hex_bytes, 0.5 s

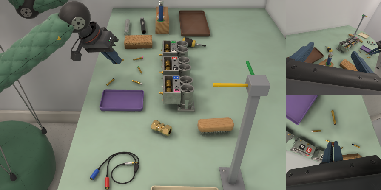R -99 531 859, 48 84 24, -80 31 52, 6. L 20 378 1243, 61 21 -76, -78 3 -62, 110. Camera 597, -1 62 78, 100 2 0

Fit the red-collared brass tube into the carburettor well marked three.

72F65D7B489689F3AFFFF800800800800800800000
